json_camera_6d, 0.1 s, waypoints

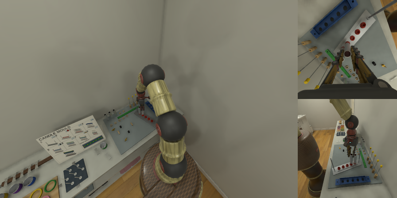R -72 96 1070, 0 65 76, 9 76 -65, 25. Base. Camera 1054, 0 -65 -76
{"arm": {"position": [-0.072, 0.096, 1.070], "rotation": [0.996, -0.070, 0.058, 0.091, 0.758, -0.645], "gripper": 0.025}, "base": [0.000, 0.000, 0.000]}

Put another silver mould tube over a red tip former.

{"arm": {"position": [-0.071, 0.096, 1.070], "rotation": [0.996, -0.070, 0.058, 0.091, 0.758, -0.645], "gripper": 0.019}, "base": [0.000, 0.000, 0.000]}
